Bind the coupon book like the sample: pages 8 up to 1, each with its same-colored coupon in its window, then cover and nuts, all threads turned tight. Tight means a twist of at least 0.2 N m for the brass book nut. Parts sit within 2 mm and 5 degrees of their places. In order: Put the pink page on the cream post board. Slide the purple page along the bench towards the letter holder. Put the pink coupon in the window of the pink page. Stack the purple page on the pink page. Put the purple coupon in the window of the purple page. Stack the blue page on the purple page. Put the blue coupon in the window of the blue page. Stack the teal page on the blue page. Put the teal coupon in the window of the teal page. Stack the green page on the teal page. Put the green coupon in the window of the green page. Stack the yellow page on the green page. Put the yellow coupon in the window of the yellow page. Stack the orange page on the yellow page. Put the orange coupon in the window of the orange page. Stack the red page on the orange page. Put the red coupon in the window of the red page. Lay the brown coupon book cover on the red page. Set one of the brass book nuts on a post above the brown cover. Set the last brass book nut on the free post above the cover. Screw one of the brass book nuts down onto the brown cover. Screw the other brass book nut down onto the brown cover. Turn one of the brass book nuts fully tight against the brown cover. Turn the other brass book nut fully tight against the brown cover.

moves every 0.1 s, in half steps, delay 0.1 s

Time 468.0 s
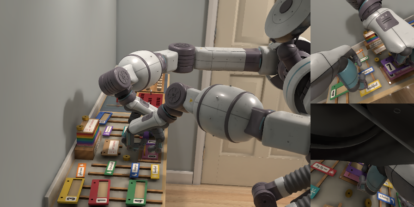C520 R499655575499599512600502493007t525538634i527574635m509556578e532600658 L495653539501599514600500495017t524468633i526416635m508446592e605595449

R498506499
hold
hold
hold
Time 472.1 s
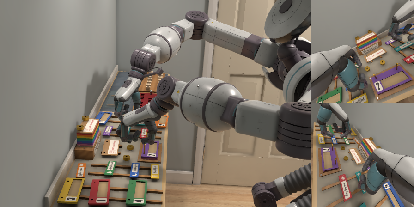C520 R480654613510599490423501437004t524541633i526576635m509554592e553576731 L488654558501599514600500495017t524468633i526416635m508446592e588591456

R484504539500568500500e508502514 L470502596e414488556
R481506545502570501500e504494505 L465500600499502502500e415486562
R477508547503568502500e499492495 L468500599e419490568
R470508559502554504500e504496505 L467502596
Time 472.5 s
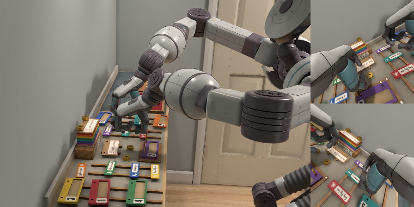C520 R475655623503599485401501488004t524541633i526576635m509554592e555573733 L481654582501599513600500493017t524468633i526416635m508446592e566587473

R462508577502534501500e513506521 L467506596502502501500
R455510594502518501500e520512533 L466514594
R453514600e527514541 L464526590
R459512587e524512535 L455536578
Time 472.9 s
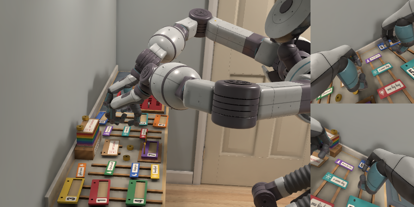C520 R467657639500599486400500505004t524541633i526576635m509554592e558574737 L474657600501599514600500492017t524468633i526416635m508446592e554586485

R464506569 L441542561
R476506546 L441538542
R486504529 L449530528
R493500517 L465518517
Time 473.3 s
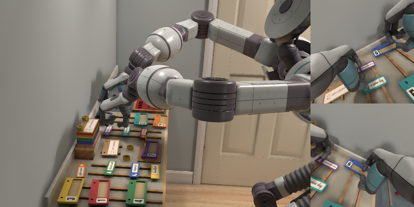C520 R460659653500599486400500505004t524541633i526576635m509554592e563577744 L461666613502599514600499492017t524468633i526416635m508446592e541590502

L476512509
L488506505
hold
hold
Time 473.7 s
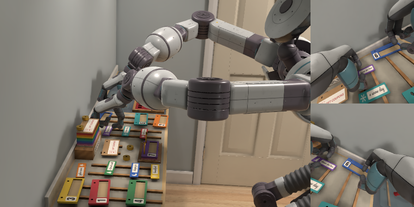C520 R460658654499599486400500505004t524541633i526576635m509554592e563578744 L458667615501599514600500492017t524468633i526416635m508446592e540591505

hold
hold
L499508497500502500500
L498516496e500516496
L498520496
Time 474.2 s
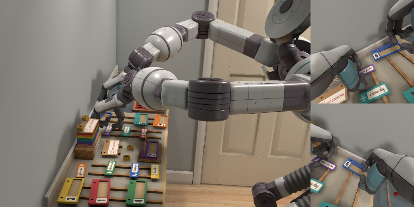C520 R460658654499599486400500505004t524541633i526576635m509554592e563577744 L458668615501599514600500492017t524468633i526416635m508446592e540591505

L497516498t500499500i500501500
Lt500495500i500505500
L500502500498500499500
Li501505500
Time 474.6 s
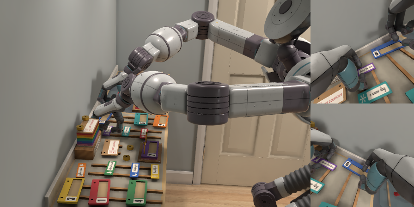C520 R460658654499599486400500505004t524541633i526576635m509554592e563578744 L458671614501599514600500491013t524466633i526418635m508446592e540594505

L500500500i501505500
Lt500503500i500501500
Lt500501499i500502499m500500499
Lt500499499m500501496
